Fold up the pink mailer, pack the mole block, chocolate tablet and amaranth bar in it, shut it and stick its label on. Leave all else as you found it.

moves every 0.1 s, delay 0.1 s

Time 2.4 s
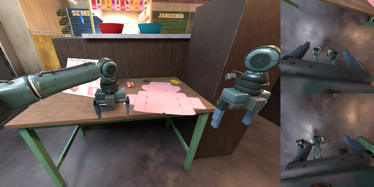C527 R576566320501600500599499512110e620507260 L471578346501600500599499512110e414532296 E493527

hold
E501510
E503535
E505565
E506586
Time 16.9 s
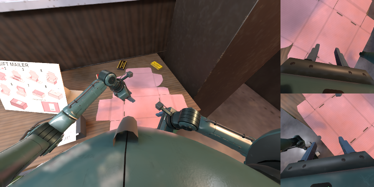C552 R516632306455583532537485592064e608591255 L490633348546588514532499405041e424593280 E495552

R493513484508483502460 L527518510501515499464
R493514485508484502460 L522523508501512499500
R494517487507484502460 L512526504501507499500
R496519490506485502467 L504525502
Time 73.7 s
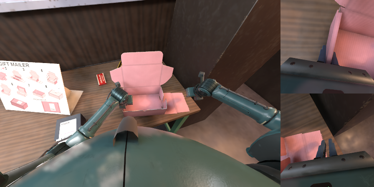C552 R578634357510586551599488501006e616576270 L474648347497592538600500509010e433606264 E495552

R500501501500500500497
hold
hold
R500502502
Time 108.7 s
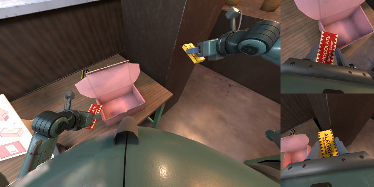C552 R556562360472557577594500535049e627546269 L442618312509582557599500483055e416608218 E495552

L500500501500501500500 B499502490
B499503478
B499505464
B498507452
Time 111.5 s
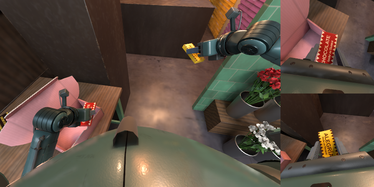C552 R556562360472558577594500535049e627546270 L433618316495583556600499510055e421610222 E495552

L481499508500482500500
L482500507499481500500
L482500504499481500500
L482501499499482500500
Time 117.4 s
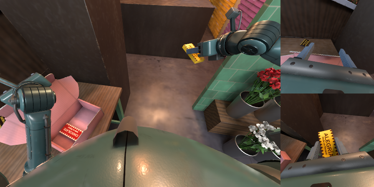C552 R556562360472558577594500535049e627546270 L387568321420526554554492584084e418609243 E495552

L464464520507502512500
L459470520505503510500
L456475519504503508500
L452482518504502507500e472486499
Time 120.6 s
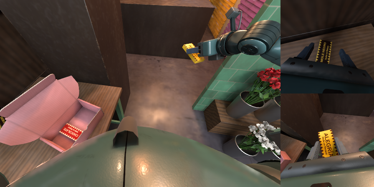C552 R556562360472558577594500535049e627546270 L305631318447574542562500579084e380583236 E495552

L492526504
L493534504500499500500
L496532502
L499526500
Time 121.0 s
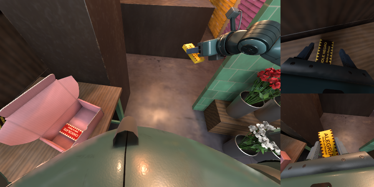C552 R556562360472558577594500535049e627546270 L302642319447574541561500579084e383584245 E495552

L500517500
L500508500
hold
hold
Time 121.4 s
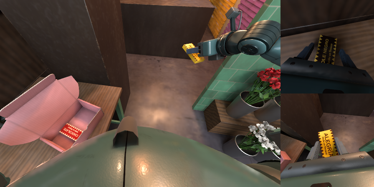C552 R556562360472558577594500535049e627546270 L302648319447574541561500579084e384585247 E495552

L500500500500499500469
hold
hold
hold
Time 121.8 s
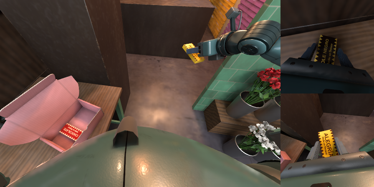C552 R556562360472558577594500535049e627546270 L302648319447574541560500580061e384585248 E495552

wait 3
L500500500500500500494
hold
hold
L500498500
L500488500
L500474500
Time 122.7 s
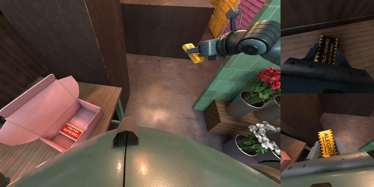C552 R556562360472558577594500535049e627546270 L302647319447574541560500580058e384585246 E495552

L503461502500502500500
L508454504500504500500
L513450507500506500500
L517449509500508500500
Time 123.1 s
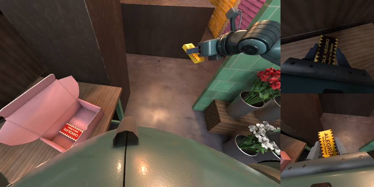C552 R556562360472558577594500535049e627546270 L305628321448574543564500577058e380582238 E495552

L519448511501509500500
L520449511501509500500
L521449511500509500500
L522449511500509500500
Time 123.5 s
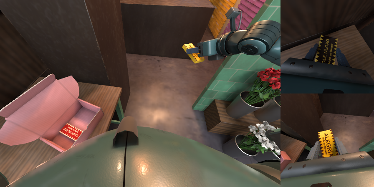C552 R556562360472558577594500535049e627546270 L314607325454574550573500568058e376577233 E495552

L524450512501509500500
L525451512501509500500
L527452512500509499500
L528453513500509499500e491480505
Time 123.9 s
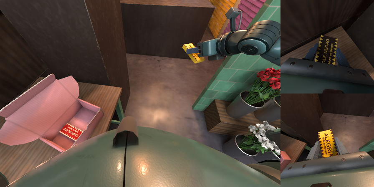C552 R556562360472558577594500535049e627546270 L324586330461573556582500558058e372570233 E495552

L531456513501509500500e492481506
L534458513501509500500
L539463514501509500500
L543469514501509500500
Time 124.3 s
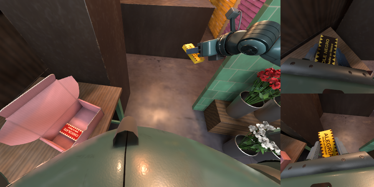C552 R556563360472558577594500535049e627546270 L338569335468573561588500547058e369563236 E495552

L548480514500509500500
L551488513500509500500
L553495512501509500500
L555499509501509499500
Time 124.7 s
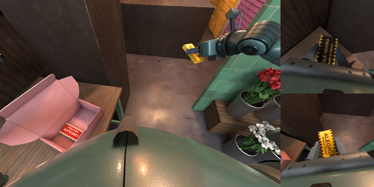C552 R556563360472558577594500535049e627546270 L360563341476572565594500535058e369562241 E495552

L555500507501509499500
L555500505500510500500
L556500502500510500500
L556499499501509500500
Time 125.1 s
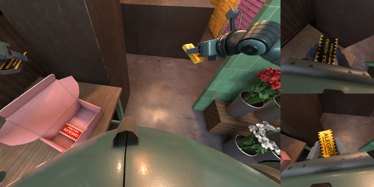C552 R556563360472558577594500535049e627546270 L383563343485572568598500522058e372566246 E495552

L555500495501509500500
L555502493501510500500
L554507491500510500500
L552512489500509500500
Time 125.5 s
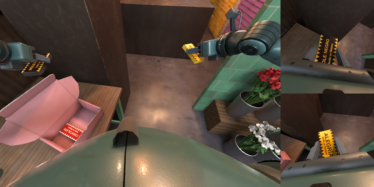C552 R556563360472558577594500535049e627546270 L406564340494571570600500509058e375569252 E495552

L549519487500509499500
L546526486500509499500
L543532485500510500500
L540536485501510500500
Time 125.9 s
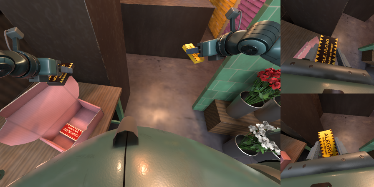C552 R556563360472558577594500535049e627546270 L426575334503571570600500496058e379576252 E495552

L536540484501509500500
L531538485500508500500
L521526489500506500500
L510513495
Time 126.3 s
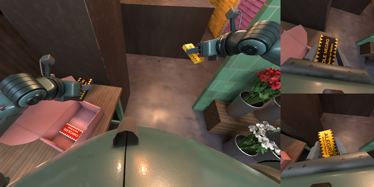C552 R556563360472558577594500535049e627546270 L439589329511571570599500485058e382583245 E495552

L503504498
hold
hold
L500500500500501500500 B501499504
B502498515
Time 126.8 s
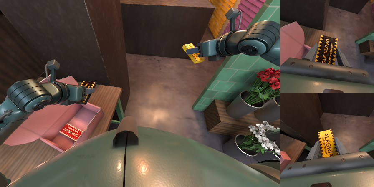C552 R556563360472558577594500535049e627546270 L439591328511571570599500484058e382583244 E495552

B504495531
B507493547
B509491559
B510489568
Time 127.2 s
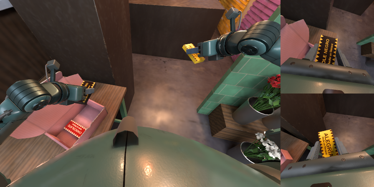C552 R556563360472558577594500535049e627546273 L439591328512570570599500483058e382583242 E495552

B511489572
L500499500 B511489572
B510490566
B508491557
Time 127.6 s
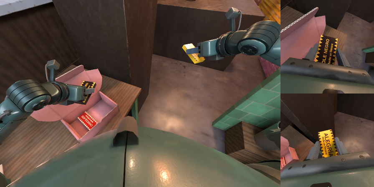C552 R556563360472558577594500535049e627546273 L439591328512571570599500483058e382583242 E495552

B506493545
B504495530
B502498514
B500500510
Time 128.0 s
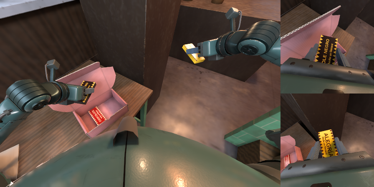C552 R556563360472558577594500535049e627546270 L439591328512571570599500483058e382583244 E495552

B499501520
B498501537
B498501552
B498501563
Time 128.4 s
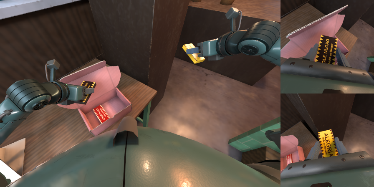C552 R556563360472558577594500535049e626546272 L439591328512571570599500483058e381583242 E495552

B497501570
B497501572
B497501570
B497501564
